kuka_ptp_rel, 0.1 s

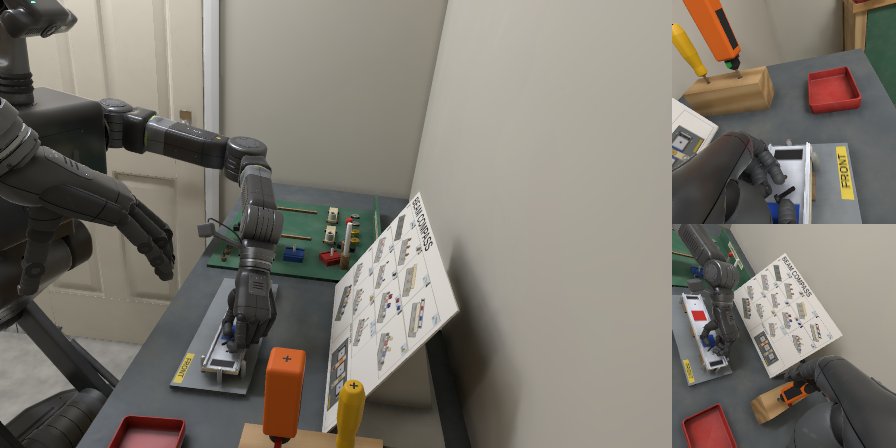R joints 110 55 -70 70 108 -93 -28, 520 -343 327, 0 0 -100, 63 78 0, 96, tips 15 -12 123, 21 106 124, 4 106 125, -13 107 122, -28 104 102. L joints 85 16 -90 76 96 -45 12, 524 -89 35, -26 -23 -94, -66 75 0, 7, tips 17 -31 106, 18 -63 108, 6 -44 74, -10 -40 66, -21 -39 60. Torso joints 268. Base. Camera 846 -651 593, -23 87 -43, 94 31 11

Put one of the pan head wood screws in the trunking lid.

L: PTP_REL {A1 -0.16, A2 0.04, A3 0.03, A4 -0.12, A5 0.03, A6 0.04, A7 -0.24}
L: GRIP(6.8)
